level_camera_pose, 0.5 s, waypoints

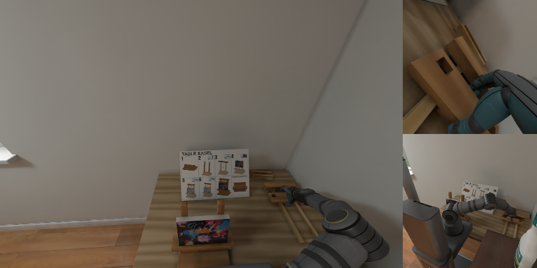R 509 757 483, 17 98 7, -5 -6 100, 60, tips 13 4 105, 18 77 105, 3 74 106. Base. Camera 782, 0 53 85, 100 0 0
R627689371517598507495494600060t500500500i500500500m500500500 B500500500

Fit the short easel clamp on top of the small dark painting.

R627689371517598507495494600056t500504500m500501500
